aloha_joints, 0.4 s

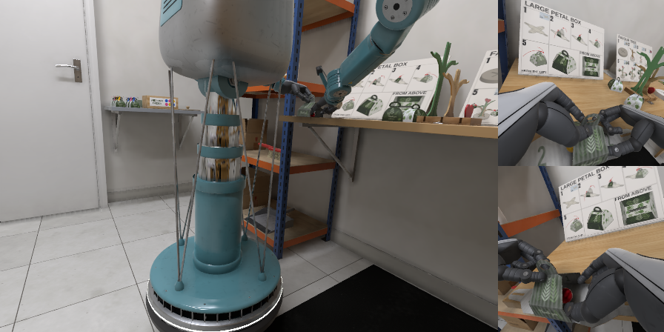R joints 38 43 -87 101 129 21 -11, 405 -34 799, 5 86 -50, 100 -6 0, 24, tips 15 20 124, 15 74 125, 6 44 74. L joints 11 31 -41 109 39 -28 53, 405 17 844, -5 -83 -56, -100 6 0, 0, tips 16 -39 123, 16 -56 124, 7 -44 66. Torso joints 329. Base. Camera -379 -714 785, 56 80 -21, 83 -56 5
[0.194, 0.536, -0.719, 1.895, 0.684, -0.496, 0.930, 0.00, 0.016, -0.039, 0.123, 0.016, -0.056, 0.124, 0.007, -0.044, 0.066, 0.659, 0.744, -1.514, 1.754, 2.254, 0.373, -0.189, 0.25, 0.015, 0.020, 0.124, 0.015, 0.074, 0.125, 0.006, 0.044, 0.074, 0.329, 0.000, 0.000, 0.000]

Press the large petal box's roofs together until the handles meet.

[0.195, 0.536, -0.719, 1.895, 0.684, -0.496, 0.930, 0.00, 0.016, -0.040, 0.123, 0.016, -0.054, 0.123, 0.007, -0.045, 0.066, 0.659, 0.744, -1.514, 1.754, 2.254, 0.374, -0.189, 0.28, 0.015, 0.018, 0.125, 0.015, 0.076, 0.125, 0.006, 0.044, 0.074, 0.329, 0.000, 0.000, 0.000]
